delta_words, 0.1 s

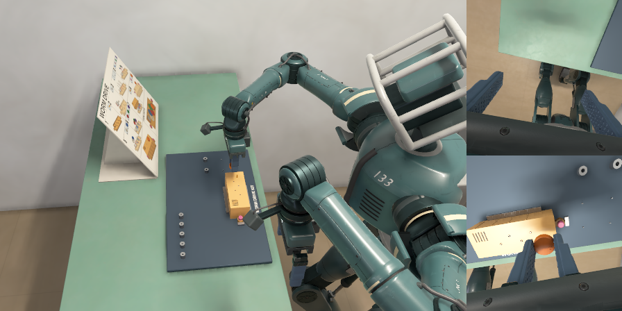R 23 935 1020, 0 100 0, -17 0 99, 26. L 125 720 530, 0 100 0, -11 0 99, 110. Base. Camera 1047, 1 66 75, 100 -2 0

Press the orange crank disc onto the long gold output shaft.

R right 8 down 1 near 3 ccw 20 close 26 L right 0 B500500500
